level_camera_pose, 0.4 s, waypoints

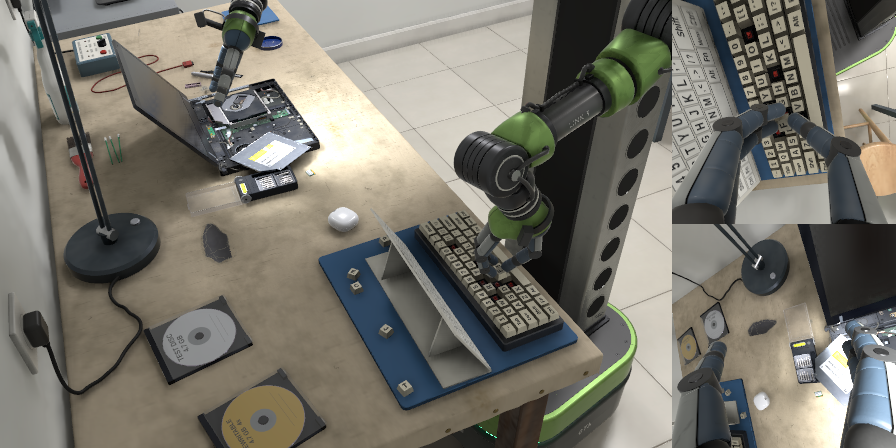R -264 602 1117, -42 83 -38, -18 33 93, 126, tips 0 -75 146, 12 74 147, -12 74 147. L 206 748 766, -14 97 18, 99 14 3, 6, tips 0 13 145, 12 -7 146, -12 -13 147. Base. Camera 824, -5 64 76, 100 7 0
R434650529458583462482533593126t500500500i500500500m500500500 L551687441486597518599514503006t500500500i500500500m500500500 B500500500

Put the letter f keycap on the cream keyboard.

L551691442490598520600509502003t500499499m500502500
